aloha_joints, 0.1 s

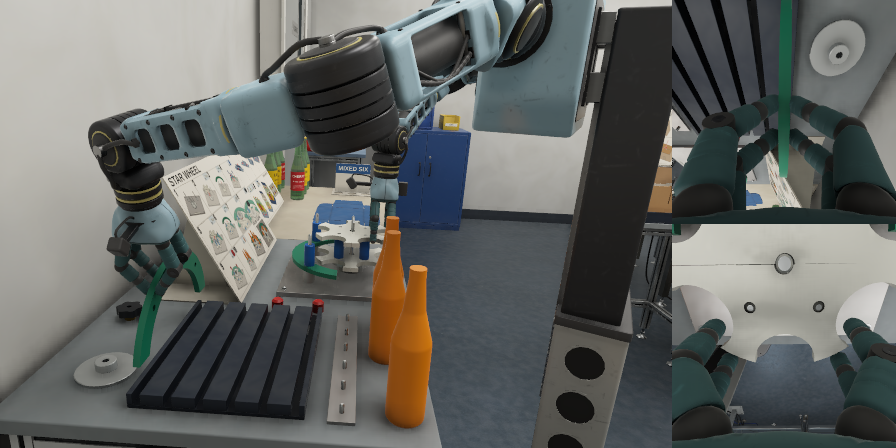R joints 82 35 -121 113 -114 60 -31, 359 -112 93, 2 1 -100, 45 -89 0, 104, tips 19 -60 131, 19 61 131, -19 55 132, -19 -55 132. L joints 24 67 -33 79 84 -72 -154, 469 449 137, 12 -23 -97, 89 46 0, 3, tips 18 10 130, 19 -9 131, -19 -10 130, -19 10 130. Torso joints 856. Base. Camera -78 879 426, 47 -83 -29, -86 -50 4
[0.412, 1.166, -0.574, 1.379, 1.464, -1.252, -2.691, 0.03, 0.018, 0.010, 0.130, 0.019, -0.009, 0.131, -0.019, -0.010, 0.130, -0.019, 0.010, 0.130, 1.427, 0.609, -2.110, 1.967, -1.990, 1.049, -0.534, 0.93, 0.019, -0.060, 0.131, 0.019, 0.061, 0.131, -0.019, 0.055, 0.132, -0.019, -0.055, 0.132, 0.856, 0.000, 0.000, 0.000]

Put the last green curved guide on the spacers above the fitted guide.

[0.380, 1.315, -0.513, 1.562, 1.575, -1.314, -2.584, 0.00, 0.018, -0.014, 0.116, 0.019, 0.028, 0.103, -0.019, 0.026, 0.104, -0.019, -0.025, 0.105, 1.496, 0.639, -2.069, 2.040, -1.922, 1.112, -0.531, 0.94, 0.019, -0.061, 0.131, 0.019, 0.060, 0.131, -0.019, 0.061, 0.131, -0.019, -0.061, 0.131, 0.856, 0.000, 0.000, 0.000]
